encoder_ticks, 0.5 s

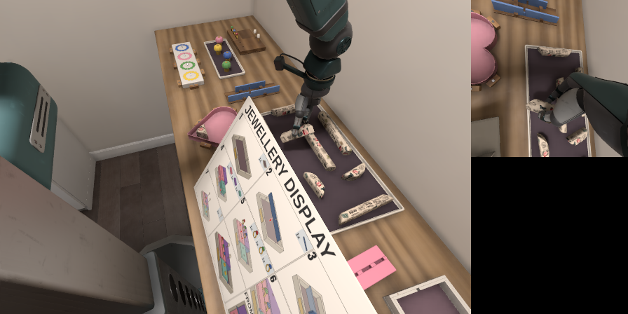R joints 85 70 71 37 -35, 102 -556 950, -38 43 -82, 51 -64 -58, 8, tips 15 30 124, 15 62 125, 7 45 62. Torso joints 874. Base. Camera -225 -252 1396, 56 -21 -80, -39 -92 -2
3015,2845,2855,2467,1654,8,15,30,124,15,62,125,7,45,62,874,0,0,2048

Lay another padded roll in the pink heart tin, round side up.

2895,2902,2783,2725,1237,0,16,38,122,16,55,123,6,45,62,874,0,0,2048
